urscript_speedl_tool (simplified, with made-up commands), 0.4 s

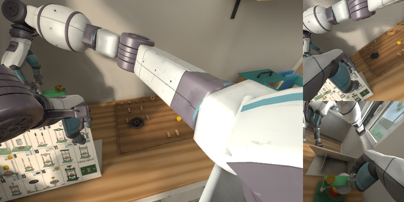R -479 317 462, -3 100 -1, -19 -2 -98, 18, tips 21 38 153, 34 78 154, 9 74 153. L -209 343 249, 0 100 0, 20 0 -98, 36, tips 22 -30 153, 33 -86 155, 9 -86 154. Base. Head -52 42. Camera 638, 0 66 75, 100 0 0

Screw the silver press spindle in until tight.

right: speedl(in_tool([0.005, 0.004, 0.001, 0.01, 0.01, 1.81]), a=5)
right: rq_move(249)
right: set_thumb([0.003, -0.001, 0.001])
right: set_index([-0.001, -0.002, -0.001])
right: set_middle([0.001, 0.001, 0.002])
left: speedl(in_tool([0.000, 0.000, 0.000, 0.00, 0.00, 0.00]), a=5)
left: rq_move(179)
left: set_thumb([0.000, 0.000, 0.000])
left: set_index([0.000, 0.000, 0.000])
left: set_middle([0.000, 0.000, 0.000])
set_base([0.000, 0.000, 0.000])
set_head([0.00, 0.00])
